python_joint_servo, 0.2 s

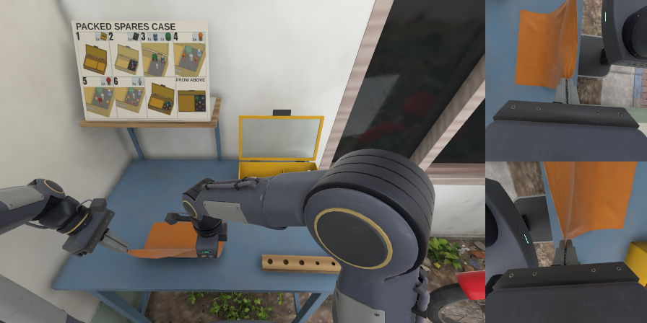R joints -59 40 -13 102 -4 56 -39, 319 85 129, -4 0 -100, 100 0 -4, 2. L joints -2 9 -40 109 12 71 -131, 320 330 152, -4 -48 -87, -100 0 5, 2. Torso joints 476. Base. Head 0 41. Camera 56 2 697, 75 0 -66, 0 -100 0
right.servo_j([-1.022, 0.694, -0.221, 1.776, -0.070, 0.974, -0.688])
right.gripper.move(0.002)
left.servo_j([-0.031, 0.164, -0.690, 1.907, 0.211, 1.244, -2.289])
left.gripper.move(0.002)
torso.move(0.476)
base.move(0.000, 0.000, 0.000)
head.move(0.001, 0.722)

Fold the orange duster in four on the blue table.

right.servo_j([-1.007, 0.719, -0.242, 1.736, -0.037, 1.002, -0.737])
right.gripper.move(0.000)
left.servo_j([-0.026, 0.206, -0.682, 1.873, 0.230, 1.256, -2.285])
left.gripper.move(0.006)
